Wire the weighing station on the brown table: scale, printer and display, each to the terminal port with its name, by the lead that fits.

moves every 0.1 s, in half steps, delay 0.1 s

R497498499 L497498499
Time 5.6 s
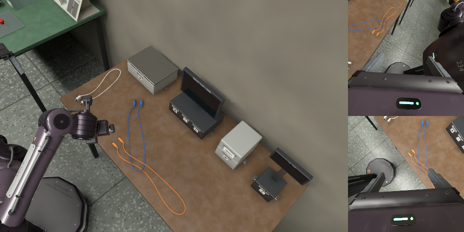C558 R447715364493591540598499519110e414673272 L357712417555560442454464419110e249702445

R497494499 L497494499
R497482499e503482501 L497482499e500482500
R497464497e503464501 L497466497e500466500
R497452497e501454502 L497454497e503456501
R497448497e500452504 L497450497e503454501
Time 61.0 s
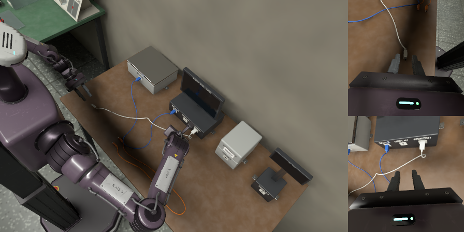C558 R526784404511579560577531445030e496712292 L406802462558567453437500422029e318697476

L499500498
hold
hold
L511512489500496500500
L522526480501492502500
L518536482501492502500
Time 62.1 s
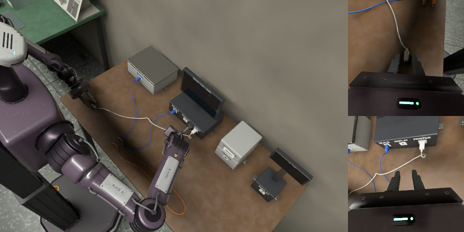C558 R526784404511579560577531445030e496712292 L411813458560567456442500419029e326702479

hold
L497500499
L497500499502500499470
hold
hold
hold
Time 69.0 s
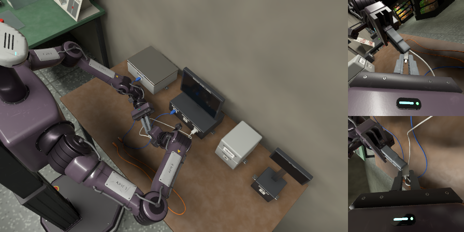C558 R492787403450569552561571465017e498720300 L492787407535518408421559481011e399724466

hold
hold
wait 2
L495498504
L494498507
L493498509501500497500
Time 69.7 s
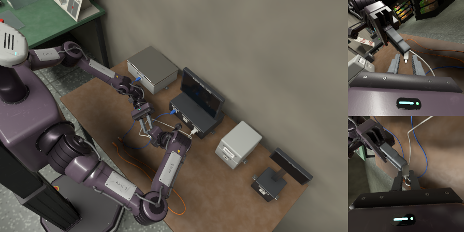C558 R492787403450569552561571465017e498720300 L492787407536518408421559481029e399724466

R503500497499500498500 L493496509
R524504490500504489500 L495496509
R546508481499508483500 L494496507
R568512472499512477500 L494496507
R581516466499516472500 L494498507
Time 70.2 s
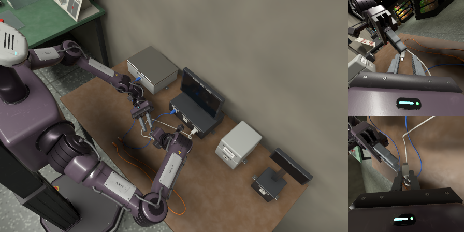C558 R497788401456573553565566463017e497718298 L491787410536518408422559481029e398724467

R587518464500516470500 L493498509
R587516464500516468500 L493498509
R588514466500518468500 L493496509
R588514466500518470500 L492496508
R587514464500516470500 L494498507
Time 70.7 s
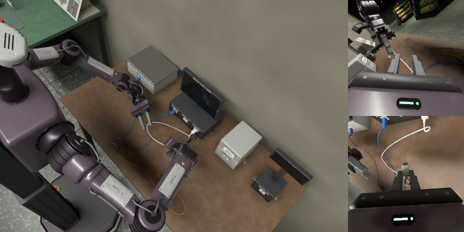C558 R522793391486581557575546452017e495711290 L491787412536518408422559481029e397723468

R587514464500516468500 L496498506
R587512464498516468500 L494498507
R586512462498516470500 L494496507
R586512462500516468500 L494496507
R586512462500518468500 L494498507
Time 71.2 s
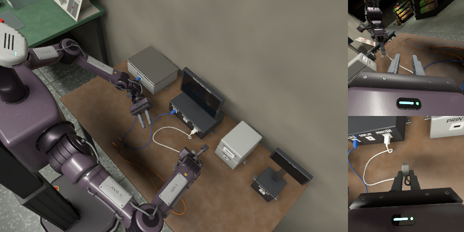C558 R549798380522580556576521439017e494708286 L490786414536518408422559481029e396723469

R588510461500518470500 L494498507
R588514466500516470500 L494498507
R585520486500512474500 L494496507
R575524508499510483500 L496496506
R555522523 L496498506499502498500
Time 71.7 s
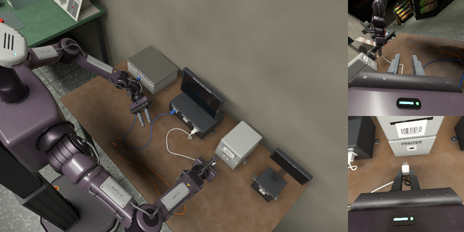C558 R572802372548572551571503429017e493714289 L489786416536518408422559481029e396723469

R530518526 L494498507
R511508517499500498500 L494498502500500500500
hold
R496496500
hold
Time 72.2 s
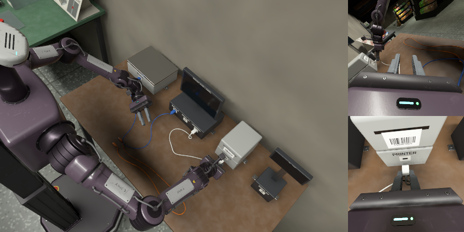C558 R581806377552570549569500428017e495721296 L489786417535518408422560481029e396722469

R499498503
R506498510
R513498516501500502500
R513496516
R510492513502500499500
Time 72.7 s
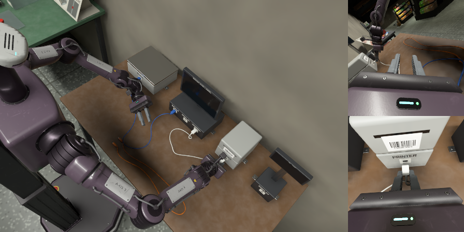C558 R583806379551570549569500428017e496723299 L489786417535518408422560481029e396722469

R509490511
R513488516503502497500
R517486519
R517484519505500496500
R513484516
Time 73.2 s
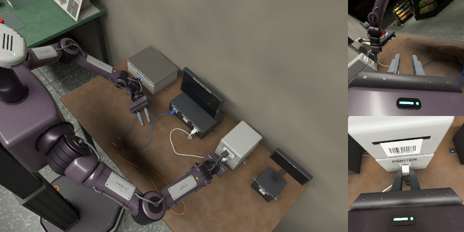C558 R585806380551571549569501427017e497724302 L489786417535518408422560482029e396723469

R510486513
R502492506503500497500
R495498498501500497500
R495500498
hold
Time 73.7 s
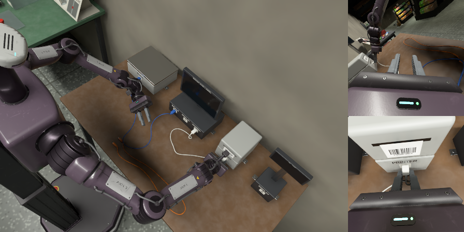C558 R585806380551571549569500428017e497724302 L489786417535518408422560481029e396723469

R494500500
hold
R494500500500500500513
hold
hold
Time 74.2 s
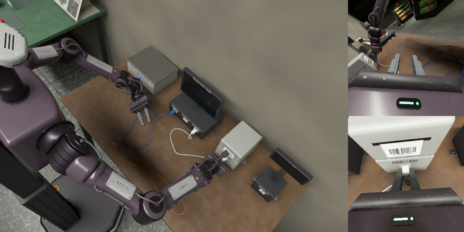C558 R585806380552570549569500427017e496724301 L489786417535518408422560481029e396722469

hold
hold
hold
R496490495 L496498502
R489472489 L493496505500498500500
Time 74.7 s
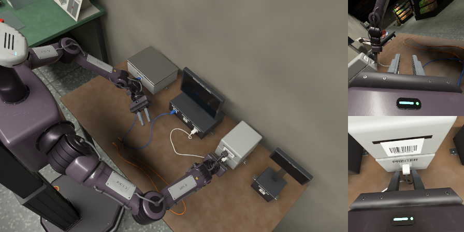C558 R584807380552570549569500427030e496724301 L489786417535518408422560481029e396722469

R476450484500498500500 L490496506
R454436482500492500500 L488496507498496501500
R431438485500486500500 L488496507499496503500
R413462499500476500500 L490494508499496503500
R402484515500466500500 L490494508
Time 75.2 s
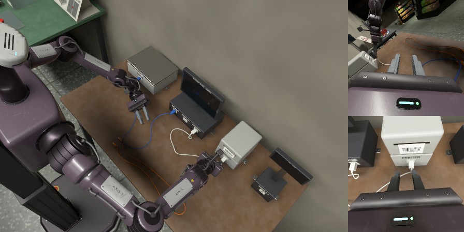C558 R570793377546570554576500435030e494709287 L487785419538517409422558478029e393722472

R400496520500464500500 L490498508500496500500
R402498519500464500500 L491496510501496502500
R402498519500464500500 L489496511499496503500
R402498519500464500500 L489496509498496501500
R404498518500464500500 L487496510499496503500
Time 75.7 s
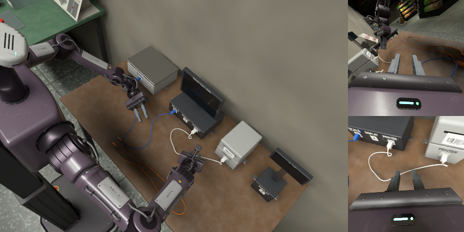C558 R546793382528571565592500461030e492702283 L485785422541518410421557476029e390721474

R405500516501464502500 L488494512499496503500
R405498516501464502500 L488494512499494503500
R403498517500464500500 L486496512499494503500e490492508
R404498514500464500500 L486496512499496503500
R404498514500464500500 L486496512499496503500
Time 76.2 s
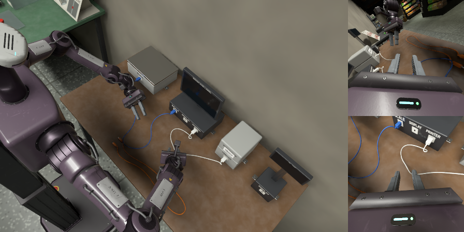C558 R520793387504571571600500495030e491699281 L482784425544518412421555471029e386719476

R402498515500464500500 L486494512498494501500
R402498515500464500500 L486494512498494501500
R401498513500466500500 L488496512499496503500
R401500513500466500500 L490496508499496503500
R400502514500464500500 L492498508
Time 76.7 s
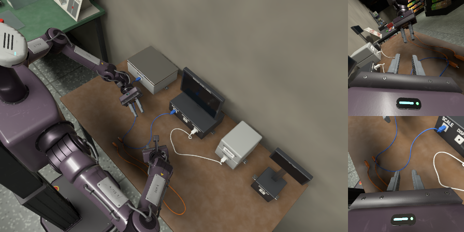C558 R491793391478571567595500532030e492702282 L479783428548518414422552467029e381718479

R400506514498464501500 L492498506500498500500
R400518514498464501500 L492496508500498500500
R401528513500464500500 L492496508499496503500
R404534510500466500500 L492496506
R412534508500468500500 L492496506500498500500
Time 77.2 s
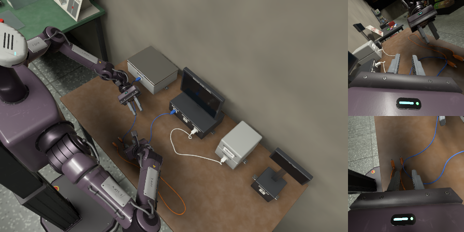C558 R466798394458571557581500559030e492712287 L478783430550518416422551464029e379717480

R430528508500474500500 L492498506500498500500
R452520505500482500500 L492498506
R475510502 L493498503500498500500
hold
hold
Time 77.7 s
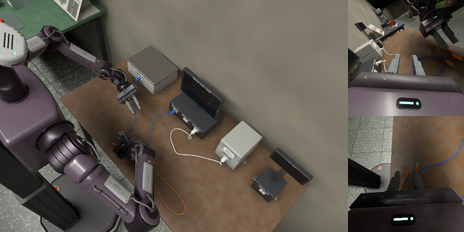C558 R453804396449571549569500572030e492723293 L476783432552518416422551463029e376717481

L499498498
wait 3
R500500500
hold
hold
R496500500
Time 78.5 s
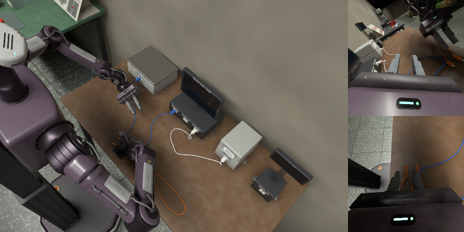C558 R453804396449571549569500572030e492723294 L476782432552518416422551463029e376717481

R485512511
R474524520499498498500
R474532522
R481536517
R488536507500500500500
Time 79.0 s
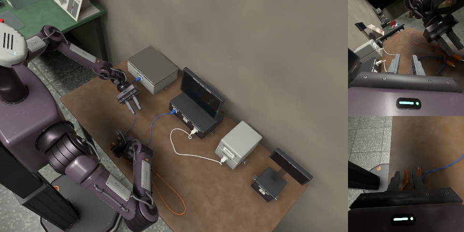C558 R448811400449571548569500573030e490731298 L476783432552518416422551463029e376717481

R496528500
R499516498
hold
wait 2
R497498499500500500470
hold
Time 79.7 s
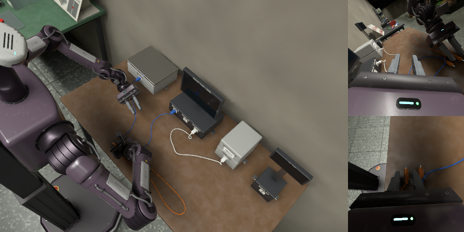C558 R448815401449571548569500573030e490733300 L476782432552518416422551463029e376717481

hold
hold
hold
hold
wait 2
R500484500
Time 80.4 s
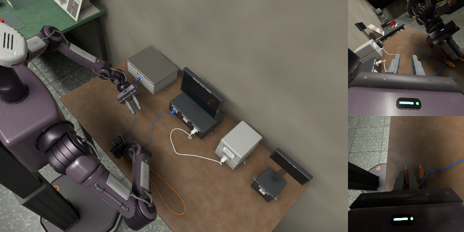C558 R448815400449571548569500573011e490733300 L476782432552518416422551463029e376717481

R500458500
R510436504500508500500
R526426511500518500500
R542434517500528500500
R552452520500534500500
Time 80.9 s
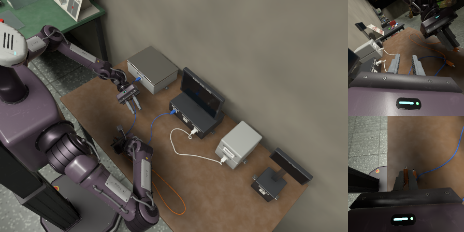C558 R452801402454571553575500566011e492727296 L476782432552518416422551463029e376717481

R557466522502536499500
R559472521502536499500
R558474519500536500500
R556474520500536500500
R558474519500536500500
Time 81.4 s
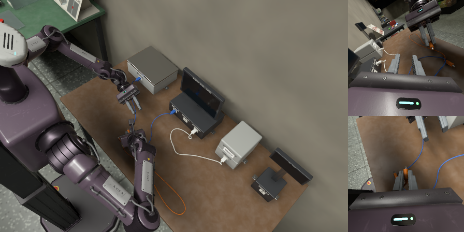C558 R470791409476571566594500533011e492719291 L477782432552518416422551463029e376717481

R558478519500536500500
R560482518501536497500
R560490518501536497500
R560500518500538500500
R559510517500538500500
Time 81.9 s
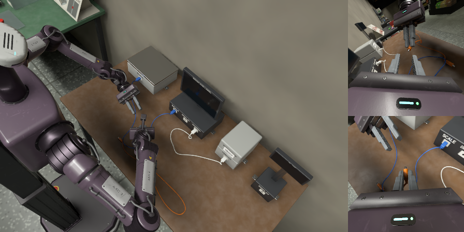C558 R486788413498571570600500502011e492719290 L477782431552518416422551463029e376717481

R556514516500536500500
R556516516500536500500
R556518516501536497500
R558518515501536497500
R556518514500536500500
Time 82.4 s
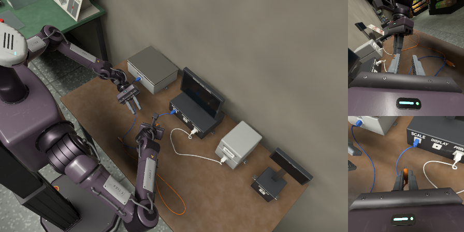C558 R502793418523571567595500468011e491726295 L477782432552518416422551463029e376717481

R556516514500536500500
R558518515499538498500
R558518515499538498500
R560522520500534500500
R569528530500530500500
